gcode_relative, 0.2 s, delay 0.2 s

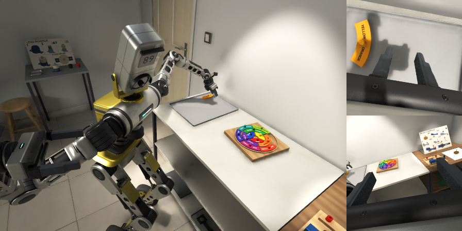R 162 -398 451, 73 68 -7, 68 -73 3, 110. L 254 765 91, 33 41 -85, 78 -62 0, 40. Base. Camera 517 -623 786, -34 76 -55, 91 42 3

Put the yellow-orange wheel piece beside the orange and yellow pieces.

T2 G91 G1 X-14.3 Y20.7 Z-12.6 A-0.5 B0.0 C1.1 S39.7
